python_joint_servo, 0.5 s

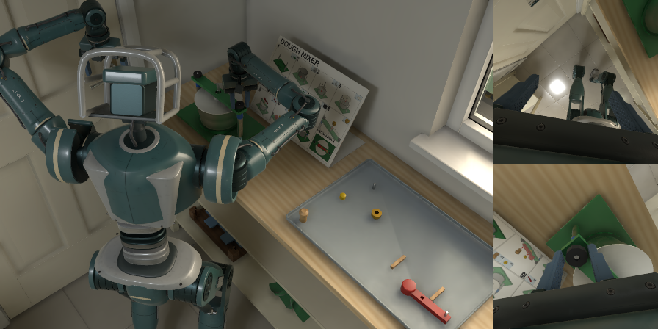R joints 89 36 -80 90 -91 99 -149, 504 -167 985, 0 0 -100, -38 92 0, 39. L joints 151 48 -119 109 132 -97 53, 357 218 1177, 0 0 -100, 0 -100 0, 110. Torso joints 371. Base. Camera -905 -449 2203, 68 13 -73, 17 -98 -1
right.servo_j([1.556, 0.627, -1.404, 1.567, -1.582, 1.724, -2.594])
right.gripper.move(0.039)
left.servo_j([2.632, 0.830, -2.081, 1.895, 2.300, -1.690, 0.926])
left.gripper.move(0.110)
torso.move(0.371)
base.move(0.000, 0.000, 0.000)

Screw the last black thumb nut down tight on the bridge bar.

right.servo_j([1.555, 0.627, -1.402, 1.566, -1.582, 1.725, -2.884])
